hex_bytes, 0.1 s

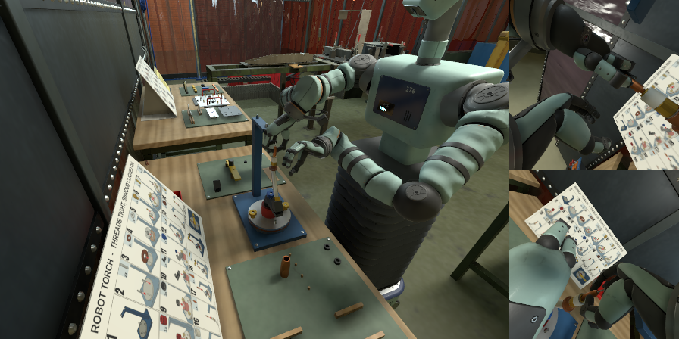R 61 339 616, -6 100 5, -94 -4 -34, 1, tips 17 29 90, 17 46 92, 5 38 53. L 99 341 532, -59 55 -60, 38 84 39, 35, tips 13 -16 105, 20 -63 105, 5 -63 105. Base. Camera 624, 1 55 84, 100 -1 0

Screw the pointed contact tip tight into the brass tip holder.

8097F98018047F7A4CFF8800800800800800800800800800800800800800800800919800800800800800800800800800800800800
